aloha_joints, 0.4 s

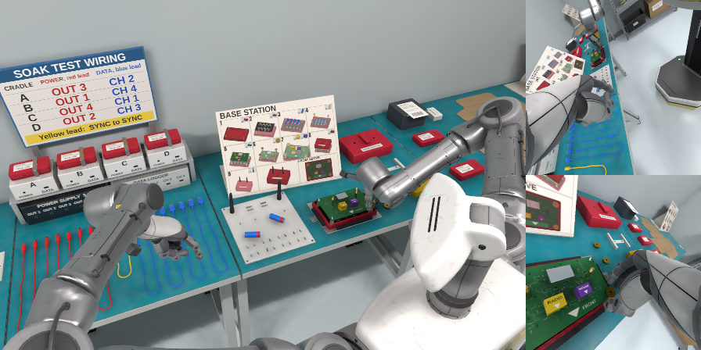R joints 88 76 -108 137 58 -92 150, 524 -358 52, 0 0 -100, 39 -92 0, 31, tips 15 27 134, 26 74 136, 7 75 135, -11 43 71. L joints 114 91 -103 117 134 -63 -49, 512 321 231, 0 14 -99, -6 99 14, 0, tips 27 -85 102, 31 -119 131, 6 -44 70, -11 -41 63. Torso joints 625. Base. Camera -113 455 998, 65 -40 -65, -54 -84 -1
[1.994, 1.589, -1.802, 2.049, 2.337, -1.105, -0.859, 0.00, 0.027, -0.085, 0.102, 0.031, -0.119, 0.131, 0.006, -0.044, 0.070, -0.011, -0.041, 0.063, 1.529, 1.325, -1.880, 2.385, 1.014, -1.609, 2.626, 0.30, 0.015, 0.027, 0.134, 0.026, 0.074, 0.136, 0.007, 0.075, 0.135, -0.011, 0.043, 0.071, 0.625, 0.000, 0.000, 0.000]

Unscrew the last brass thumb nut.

[1.994, 1.589, -1.802, 2.049, 2.337, -1.105, -0.859, 0.00, 0.027, -0.085, 0.103, 0.031, -0.119, 0.131, 0.006, -0.043, 0.070, -0.010, -0.040, 0.064, 1.529, 1.324, -1.880, 2.387, 1.013, -1.609, 2.625, 0.18, 0.016, 0.032, 0.134, 0.026, 0.066, 0.136, 0.007, 0.069, 0.135, -0.011, 0.043, 0.071, 0.625, 0.000, 0.000, 0.000]
